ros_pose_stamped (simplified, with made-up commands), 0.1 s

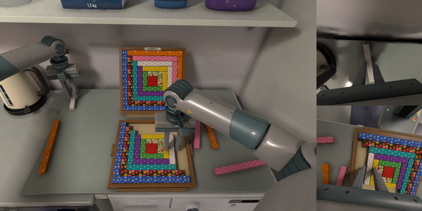R 572 -263 896, 0 0 -100, -15 99 0, 29. L 799 244 885, 0 0 -100, 33 -94 0, 21. Base. Camera 174 -250 1492, 71 8 -70, 13 -99 2
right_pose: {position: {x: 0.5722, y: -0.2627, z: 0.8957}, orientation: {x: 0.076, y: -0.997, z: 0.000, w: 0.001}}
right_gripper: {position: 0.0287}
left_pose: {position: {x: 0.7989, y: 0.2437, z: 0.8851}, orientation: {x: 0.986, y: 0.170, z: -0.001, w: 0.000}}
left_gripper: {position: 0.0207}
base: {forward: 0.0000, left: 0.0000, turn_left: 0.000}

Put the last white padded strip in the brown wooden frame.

right_pose: {position: {x: 0.5728, y: -0.2633, z: 0.9031}, orientation: {x: 0.077, y: -0.997, z: 0.000, w: 0.001}}
left_pose: {position: {x: 0.7979, y: 0.2436, z: 0.8939}, orientation: {x: 0.986, y: 0.169, z: -0.001, w: 0.000}}
left_gripper: {position: 0.0097}
base: {forward: 0.0001, left: 0.0000, turn_left: 0.000}
